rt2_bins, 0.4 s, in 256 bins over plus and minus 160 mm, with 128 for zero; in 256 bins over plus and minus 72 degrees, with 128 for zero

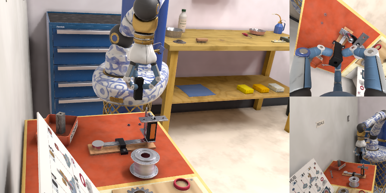R 490 183 189, 1 -1 -100, 86 51 0, 23, tips 0 -21 131, 16 9 130, -16 9 130. Base. Camera 1398 366 555, -91 -16 -39, -21 97 9

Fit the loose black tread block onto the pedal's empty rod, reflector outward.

0 126 149 117 128 128 128 240 128 128 128 128 128 128 128 128 128 128 128 128
